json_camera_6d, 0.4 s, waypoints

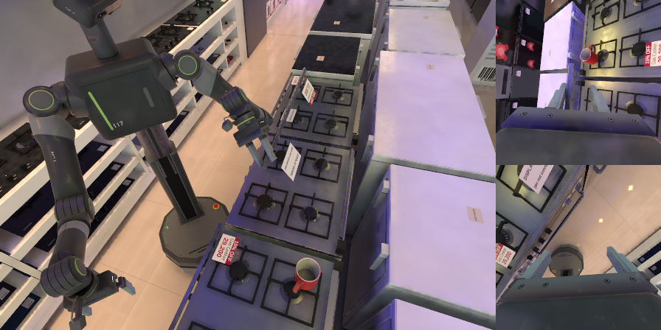R -386 381 717, 8 66 75, -90 37 -22, 110. L 57 -16 797, 48 87 7, -64 30 71, 44. Camera 953, -8 -66 -75
{"right": {"position": [-0.386, 0.381, 0.717], "rotation": [0.421, 0.658, -0.625, -0.903, 0.367, -0.222], "gripper": 0.110}, "left": {"position": [0.057, -0.016, 0.797], "rotation": [-0.596, 0.384, -0.705, -0.643, 0.297, 0.706], "gripper": 0.044}}

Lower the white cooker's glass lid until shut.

{"right": {"position": [-0.380, 0.382, 0.716], "rotation": [0.422, 0.660, -0.622, -0.903, 0.365, -0.225], "gripper": 0.110}, "left": {"position": [0.003, 0.029, 0.877], "rotation": [-0.564, 0.299, -0.770, -0.766, 0.159, 0.623], "gripper": 0.043}}
